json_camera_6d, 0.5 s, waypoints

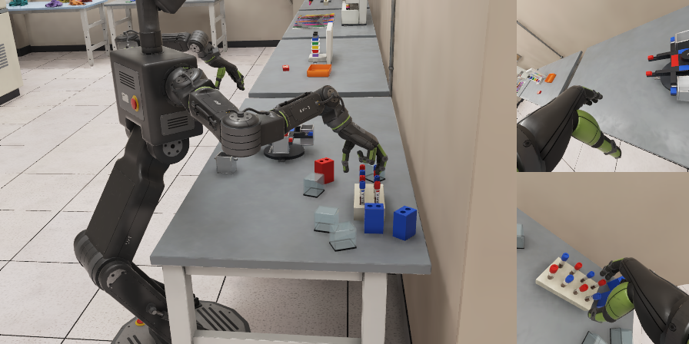R 283 -10 1598, 4 92 38, 99 2 -14, 70, tips 15 4 125, 24 89 126, 6 89 126, -10 40 66, -21 39 59. L -113 -314 2234, 5 92 38, -84 24 -48, 96, tips 15 12 123, 21 -106 124, 4 -106 125, -13 -107 122, -28 -104 102. Base. Camera 1606, -5 -92 -38
{"right": {"position": [0.283, -0.010, 1.598], "rotation": [0.142, -0.386, 0.912, 0.989, 0.021, -0.145], "gripper": 0.070, "thumb": [0.015, 0.004, 0.125], "index": [0.024, 0.089, 0.126], "middle": [0.006, 0.089, 0.126], "ring": [-0.010, 0.040, 0.066], "little": [-0.021, 0.039, 0.059]}, "left": {"position": [-0.113, -0.314, 2.234], "rotation": [0.540, 0.295, -0.789, -0.840, 0.245, -0.483], "gripper": 0.096, "thumb": [0.015, 0.012, 0.123], "index": [0.021, -0.106, 0.124], "middle": [0.004, -0.106, 0.125], "ring": [-0.013, -0.107, 0.122], "little": [-0.028, -0.104, 0.102]}, "base": [0.000, 0.000, 0.000]}

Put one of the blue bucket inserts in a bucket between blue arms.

{"right": {"position": [0.303, 0.056, 1.526], "rotation": [0.141, -0.388, 0.911, 0.989, 0.021, -0.144], "gripper": 0.070, "thumb": [0.015, 0.005, 0.125], "index": [0.023, 0.089, 0.126], "middle": [0.006, 0.089, 0.126], "ring": [-0.010, 0.040, 0.066], "little": [-0.021, 0.039, 0.059]}, "left": {"position": [-0.113, -0.314, 2.233], "rotation": [0.540, 0.296, -0.788, -0.840, 0.245, -0.483], "gripper": 0.096, "thumb": [0.015, 0.012, 0.123], "index": [0.021, -0.106, 0.124], "middle": [0.004, -0.106, 0.125], "ring": [-0.013, -0.107, 0.122], "little": [-0.028, -0.104, 0.102]}, "base": [0.000, 0.000, 0.000]}
